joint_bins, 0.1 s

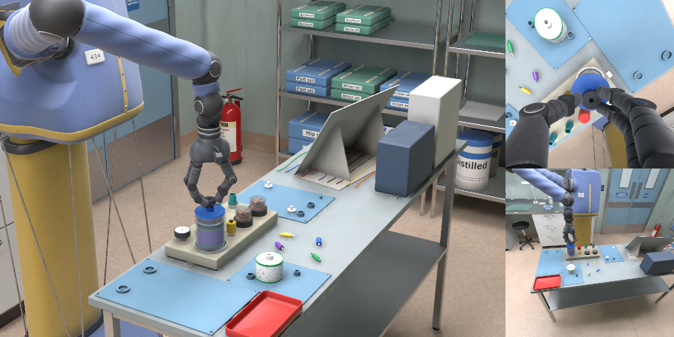R joints 116 38 -128 118 -63 8 -62, 669 -215 150, 0 0 -100, -67 -74 0, 21, tips 0 -23 175, 15 21 178, -15 22 177. Torso joints 804. Base. Camera 1766 -1876 1052, -46 80 -38, 87 50 0

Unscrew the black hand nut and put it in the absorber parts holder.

130 127 125 128 131 128 91 11 128 128 128 128 128 128 128 128 128 128 128 128 128
